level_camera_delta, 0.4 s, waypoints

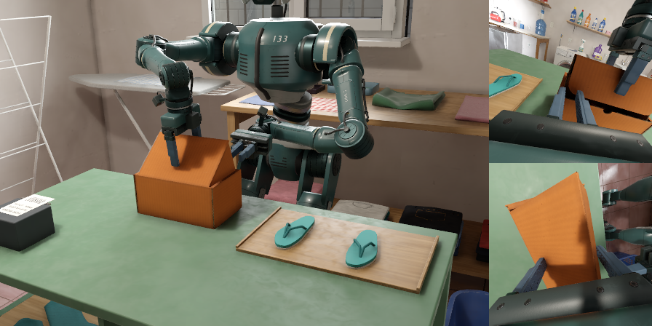R -163 407 1268, 6 99 11, 48 -12 87, 94. L -33 428 1300, -42 12 -90, -91 -7 42, 20. Base. Camera 565, -1 33 95, 100 3 0

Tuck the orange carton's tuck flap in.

R498508496497497502494 L500501499500500500500 B500500500
